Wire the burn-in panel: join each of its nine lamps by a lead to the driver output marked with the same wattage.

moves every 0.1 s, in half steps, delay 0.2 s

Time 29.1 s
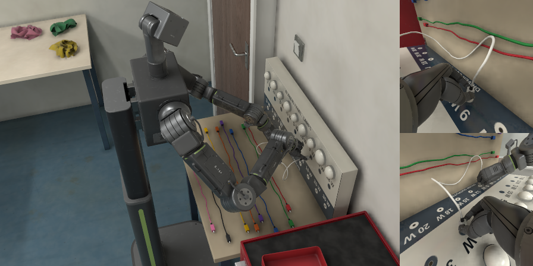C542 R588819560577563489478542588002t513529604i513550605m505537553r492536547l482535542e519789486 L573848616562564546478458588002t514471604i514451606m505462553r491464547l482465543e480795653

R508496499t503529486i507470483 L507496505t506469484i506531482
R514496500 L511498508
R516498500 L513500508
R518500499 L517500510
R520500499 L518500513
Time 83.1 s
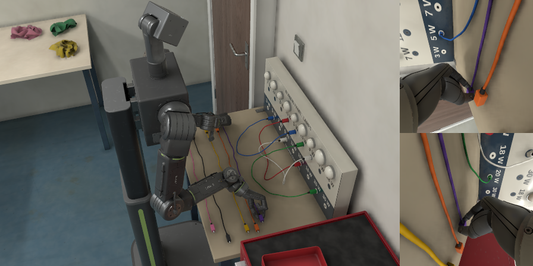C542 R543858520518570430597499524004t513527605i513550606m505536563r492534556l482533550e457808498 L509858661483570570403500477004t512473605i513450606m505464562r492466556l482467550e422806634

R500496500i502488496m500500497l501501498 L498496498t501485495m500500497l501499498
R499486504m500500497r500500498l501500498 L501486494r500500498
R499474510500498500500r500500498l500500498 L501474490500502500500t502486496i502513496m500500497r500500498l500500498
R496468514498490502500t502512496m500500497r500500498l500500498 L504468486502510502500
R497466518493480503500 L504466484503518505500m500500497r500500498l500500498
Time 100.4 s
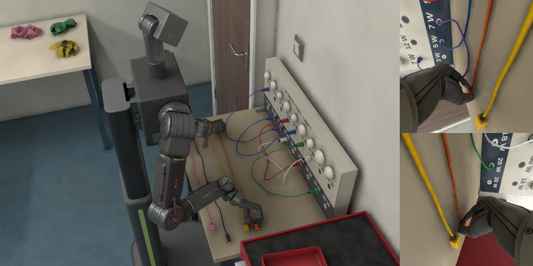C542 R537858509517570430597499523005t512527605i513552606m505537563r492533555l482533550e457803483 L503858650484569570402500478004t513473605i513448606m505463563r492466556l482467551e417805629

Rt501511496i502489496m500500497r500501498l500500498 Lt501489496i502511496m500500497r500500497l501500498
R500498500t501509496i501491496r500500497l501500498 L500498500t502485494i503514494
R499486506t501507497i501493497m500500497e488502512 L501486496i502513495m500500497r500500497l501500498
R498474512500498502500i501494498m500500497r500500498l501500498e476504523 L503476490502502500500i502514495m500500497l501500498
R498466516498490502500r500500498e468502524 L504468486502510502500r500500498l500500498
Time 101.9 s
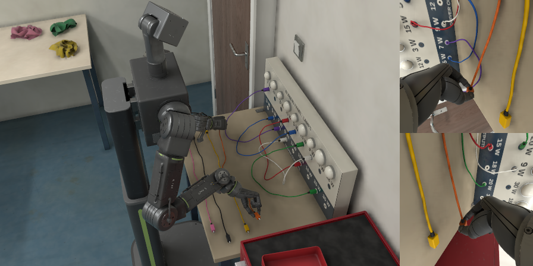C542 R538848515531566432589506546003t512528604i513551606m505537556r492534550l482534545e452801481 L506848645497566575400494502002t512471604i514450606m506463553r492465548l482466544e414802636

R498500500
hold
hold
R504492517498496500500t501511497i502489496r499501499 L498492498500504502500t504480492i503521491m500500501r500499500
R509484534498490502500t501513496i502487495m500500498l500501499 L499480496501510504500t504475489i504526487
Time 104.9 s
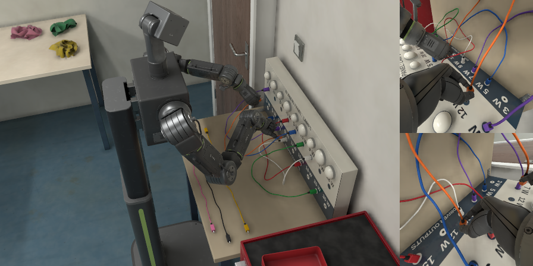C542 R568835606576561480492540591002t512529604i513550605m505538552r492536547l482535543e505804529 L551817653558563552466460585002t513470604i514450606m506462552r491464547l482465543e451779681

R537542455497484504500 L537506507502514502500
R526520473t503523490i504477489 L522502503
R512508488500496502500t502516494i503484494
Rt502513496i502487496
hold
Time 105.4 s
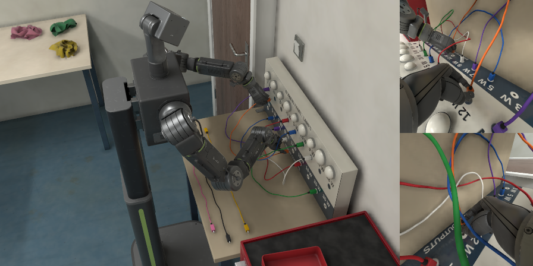C542 R575848598577563489478543588002t512529604i514550605m505538552r492536547l482535543e510802520 L560819655562564545478458588002t513470604i514450606m506462552r491464547l482465543e460778680

Ri501486495
hold
hold
R499498496
L497498495
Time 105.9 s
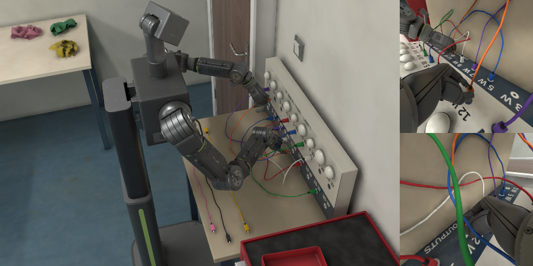C542 R575848598577563489478542588003t512529605i513550606m505538552r492536547l482535543e511802520 L560819655562564545478458588002t513470604i514450606m506462552r491464547l482465543e460778680

R497498495
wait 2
Lt503475489i505527486
hold
R502498498 L503498496
R510498497500500498500 L510498497502500500500
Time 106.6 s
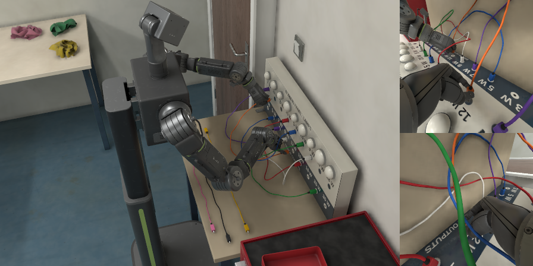C542 R575848598577563489478542588003t512529605i513550606m505538552r492536547l482535543e510802520 L560819655562564546478458588002t513470604i513450605m506462552r491464547l482465543e460778680

R514496498 L514498498
R514498500 L516498500
R512498502 L512498500
R510498501 L508498501
L506498503
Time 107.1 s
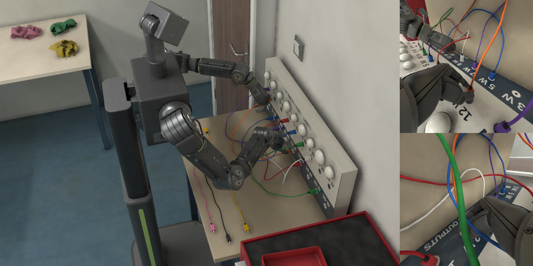C542 R577848598577563489478543588003t512529605i513550606m505538552r492536547l482535543e511801520 L562819655562563546478458588002t513470604i513450605m506462552r491464547l482465543e462779679

R504498499t502515495i503485495
Rt502518493i503482493
Rt502521492i503480491 L500498498
Rt502523491i504478490
Rt503525489i504475488
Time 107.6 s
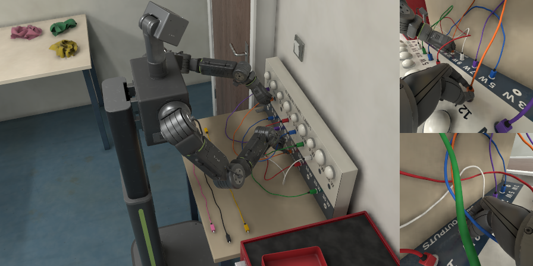C542 R578848598577563489478543588003t513529605i513550606m505538552r492536547l482535543e512801521 L563819655562563546478458588002t513470604i513450605m506462552r491464547l482465543e463779679

Rt503527487i503473486
R502498498t504531484i505470483 Lt502471486i506530483
R504496499t504532484 L502498500t503470485i507531482
R506496499i506469482 L504498501
R512496500t504532483 L510498501
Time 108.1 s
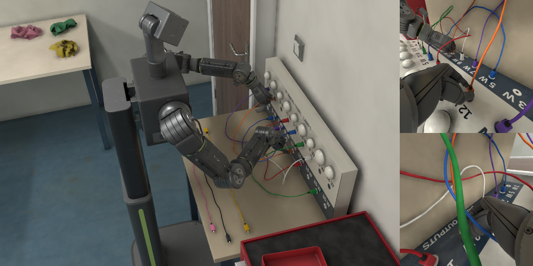C542 R578848598577563489478543588002t513530604i513550606m505538552r492536547l482535543e512801521 L563819655562563546478458588002t513470604i513450605m506462552r491464547l482465543e463779679

R516498500 L514500504
R520500499 L518500505
R522500499 L519502507
R524500499 L521500507
R526500500 L521502509
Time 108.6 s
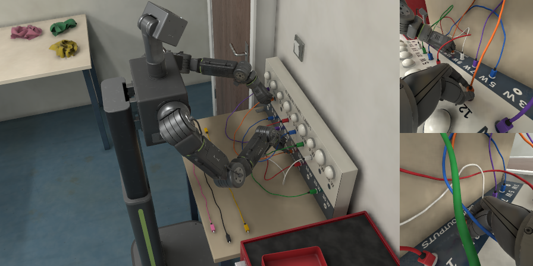C542 R579847598577563489478543588001t513530604i514550606m505538552r492536547l482535543e513800522 L564818656562564546478458588001t514470604i513450605m506462552r491464547l482465543e464779679

R526502500 L523502509
R528502500 L523504509
Lt503469483i506530483
R520500499
hold
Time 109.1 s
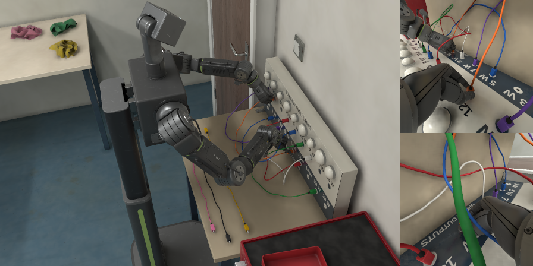C542 R581847598577563489478543588001t514531604i514550606m505538552r492536547l482535543e515799523 L565818656562564546479458588002t515471604i513451605m506462552r491464547l482465543e466779678

hold
R505500497t502530484 L504498501t501476490i504524489
R494498497t500522490i503476488m500499502r500499501l500500501 L495496495t500492497i501509497
R492498497t499505498i500493497m500498504r500499503l500499503 L493496493t500501500i500500499
R492496497t498492500i498505499m500499509r500498507l501497505 L493496493t500501500i500499500
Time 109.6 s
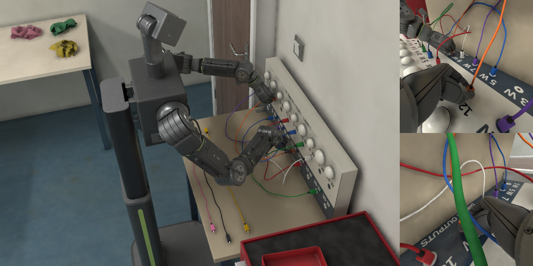C542 R581847598577563489478543588001t515531604i514551606m505538552r492536547l482535543e514799523 L566818656562564546479458588001t515470604i514450605m506462552r491464547l482465543e466779678

R486490498t498490500i498507499r500499504l501498505 L487488490t500501500i500499500
R476480501t499490500i499507500 L478480485t500502500i500498500
R463472503t500496500r500500502l500500502 L469472477t500506500i500495500m500500501r500501501l500500501
R457466504i500501500m500500501 L463466474t499506500i500494500m500501505r500500503l501502502
R459468502l500500501 L465466475t498504500i499497500r500501503l500502504
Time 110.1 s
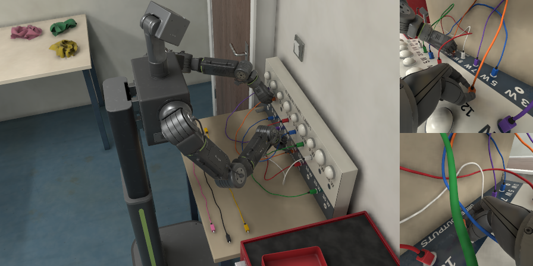C542 R579846598577563489478543588013t512521604i513557605m505536562r492534552l482533548e513801521 L564817655562563546478458588006t515473604i514447605m506462552r491464547l482465543e464779679

R465472501i500499500r500500502 L473472480m500500505r500502504l500501503
R480482501 L484482486m500500505r500502503
Lm500500502r500501503l501500501
Lm500500502l501500501
Lm499500502r500500502l500500501
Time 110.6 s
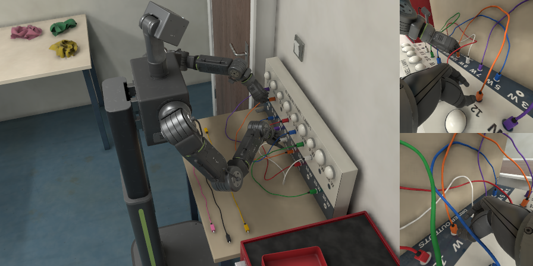C542 R571840599577563489478543588014t513521604i513558605m505536562r492534555l482533550e510802519 L558811651562563546478458588013t513479604i513442605m506463559r492466552l482467547e461777681

Lr500500502l500500501
R496498497t500502500i500498500 L494498497500498498500t500499500i500501500l500500502
R485490494502504498500i500497500r500500499 L485496494500494498500t500494499i501506499
R469482491504512499500t500507499i501493499m500500498r500500498l500500499 L473496492499486496500t500499500i500501500m500500501
R447470488507520497500t500500501i500499500m499500500r499500500l500500501 L455498487497476493500
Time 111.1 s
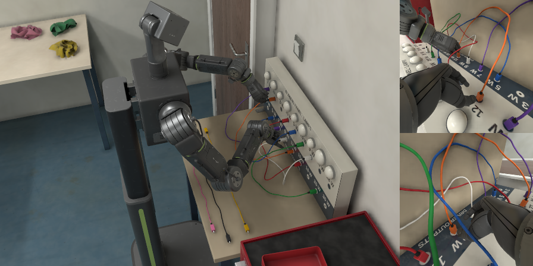C542 R571840599577563489478543588013t513522604i513557605m505536562r492534556l482533550e510802519 L557811650562563546477458588012t513478604i513443605m505463562r492467555l482467549e461777681

R430460484509530495500i500502500m500500501 L441502487495468491500
R412452477511536494500m500500501r500500501l500500501 L433508486494462489500
R408450468513542492500t500499500 L431516490494458487500
R414460451518542488500 L430526492494456487500e437536477
R427474435520542487500 L430532492494456487500
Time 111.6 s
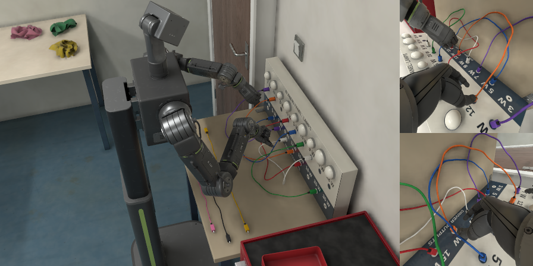C542 R558833596576562479496537593011t513522605i513556605m505536562r492534555l482533551e501807517 L547811649555562556458462583011t513477604i513444605m505463563r492467555l482467550e453778681

R442492413518542488500 L430536494494456489500
R454504398516544490500 L430536494494456489500
R464514388513546494500e398504449 L430538496494456489500
R469520382511548494500e387498455 L428540496494456487500
R471522381509548495500e389490460 L428540496494454487500
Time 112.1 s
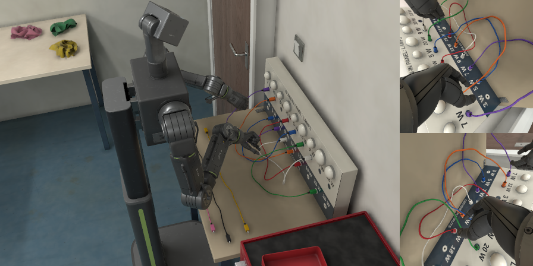C542 R544829580571560464527524593012t513522605i513556605m505536562r492534556l482533551e483811508 L532819648540561568431471566011t513477604i513444605m505463563r492467555l482467550e439786675

R471522379509548495500e387484468 L428538496494454487500
R471522379509548495500e397478469 L430538496494456489500
R471522379509548495500e408476466 L430538496494456489500
R473522379509548493500 L430538498494456489500e430522425
R473522379511546494500 L430538498496456487500e425522406
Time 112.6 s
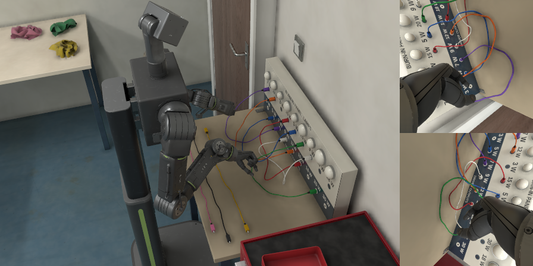C542 R538834554557562446558515580012t513522605i513556605m505536562r492534556l482533551e460809499 L516827648522562575411482541011t513477604i513444605m505463563r492467555l482467550e424792664

R473522379511546494500 L430538498495456489500e427516403
R473522379511546494500 L432540498496456487500e430510397
R474522383511546494500 L436542499492456487500e436504396
R476526389511546494500 L439544499490458484500
R480534404509546495500 L450548499490460484500
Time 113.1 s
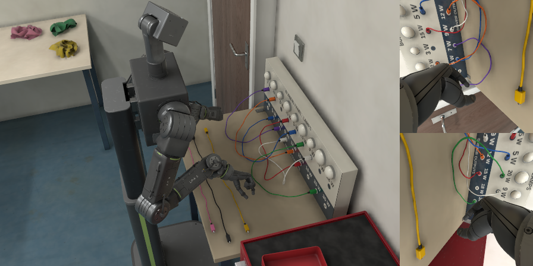C542 R532838528539566436582506556012t513522605i513556605m505536562r492534556l482533551e445802490 L500836647503564577401492510011t513477604i513444605m505463563r492467555l482467550e409796646

R483542423508542497500 L460552500492462487500
R491546448507536497500 L476550501494468489500
R496544471505526497500 L486542500495476493500
R500532488 L496526499497486495500
hold
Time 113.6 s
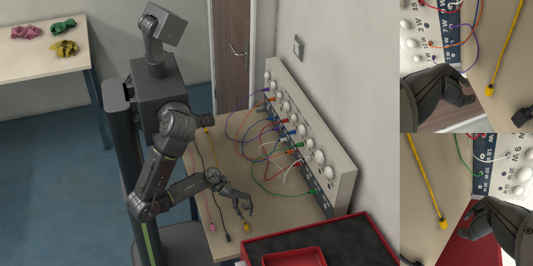C542 R528846510521569431596500529012t513522605i513556605m505536562r492534556l482533551e438798489 L491846647489570571402502483011t513477604i513444605m505463563r492467555l482467550e402796629

L500504500
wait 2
R500500500
hold
L502500502
R502500502
L502500502
hold
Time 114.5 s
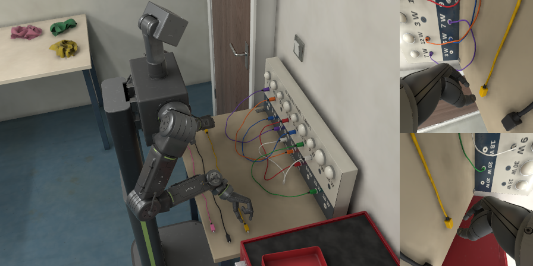C542 R528849510519570431597499526012t513522605i513556605m505536562r492534556l482533551e438799492 L490849647487571570402503479011t513477604i513444605m505463563r492467555l482467550e402797627

hold
R499514496t500502500i500499501 L499512504501494504500t500499500i500502500
R499528494500500502500t500505499i500498500l501500499 L499524506501492506500t500496499i500505499m500500499
R499538494t501510498i501493498m500500498r500500498l501500498 L499534506501490506500t500499500i500502500m501500500
R501538496t499500500i500499500m500501500r500499500l501500500 L501536504501494504500
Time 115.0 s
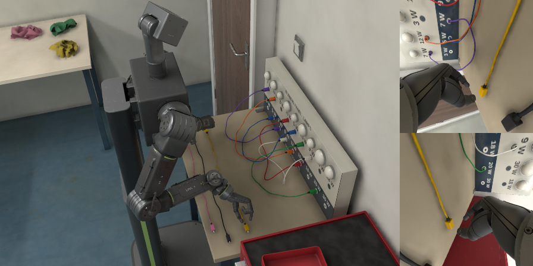C542 R528850510519570431597499526011t513523605i513556606m505536562r492534556l482533550e438799492 L490850648485570570403502477010t513477604i513444605m505463563r492467555l482467550e403797626

R500534498t500497501m500500501r500500501 L501536504
R500530498m500500501r500500501l500500501 L502532502
R500520500i499501500 L502522500
Rt500499500
hold
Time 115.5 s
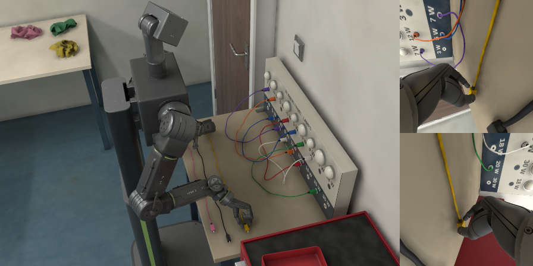C542 R528858509518569430597500525008t513525605i513554606m505536562r492534556l483533550e439800493 L490857649481569570404500474009t513476604i513446605m506463562r492467555l482467550e406800624

Rt500504500i500497500 Lt500498500i500503500m499500500
Rt500506500i501495500 Lt500496500i500505500
Rt500506500i501495500 Lt500496500i501506500
Ri500496500 Lt500496500i501506500
Rt501505498i501495498r500500499l500500499 Lt500497499i500504499
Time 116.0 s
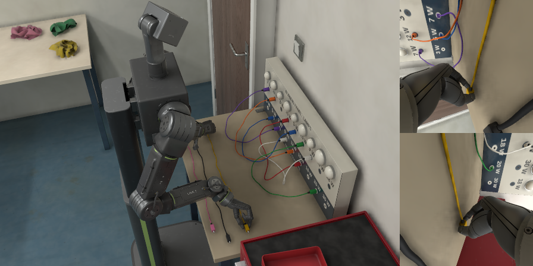C542 R528858509518570431597500526004t513527605i513552606m505537562r492534556l482532550e439801493 L490858649481569570404500474005t513474604i513449606m505463562r492467555l482467550e407800624

Rt501510496i502490496m500500498r500500498l500500498 Lt500492498i501508497m500500498r500500499l501500499
Rt501514495i502486495m500500497r500500497 Lt501487496i502512495m500500497r500500497l501500498
Ri502487495l501500498 Lt501486495i502513495
R500498500m500500497r500500498l501500498 L500498500t501485495i502513495m500500497l500500498
R499486504r500500498 L501486496r500500498l500500498
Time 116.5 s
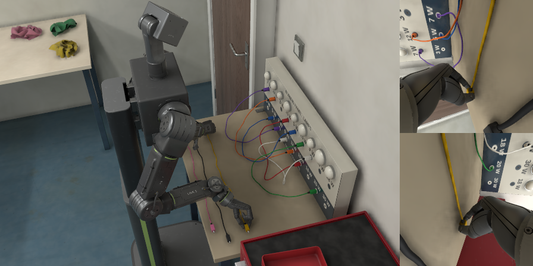C542 R528858509518570431597500526002t513529604i513550605m505537560r492534553l482533548e439801493 L490858649481569570404500474003t513473605i513451605m505463560r492467553l482467548e407800624

R499474510500498500500m500500497r500500498l500500498 L503474490t502486496m500500497r500500498
R498468516498490502500 L506468487502510502500r500500498l501499498
R497468518495480503500t502514495m500500497r500500498l500500498 L506468485503520507500
R499468518493472505500 L509468483505528509500m500500498r500500498l500500498
R499468520491468505500m500500498r500500498l500501498 L509466481505532509500
